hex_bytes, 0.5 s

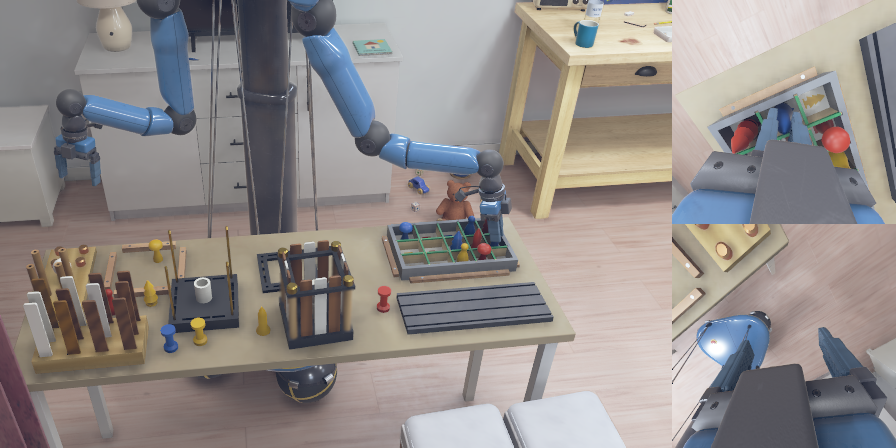R -712 1065 1664, -9 99 -6, -96 -7 28, 94. L 467 1166 1546, 22 97 -11, -44 0 -90, 20. Base. Camera 1226, 1 59 81, 100 -1 0

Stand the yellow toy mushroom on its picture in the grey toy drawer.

8008008008008008000008028017F7800800800725800800800
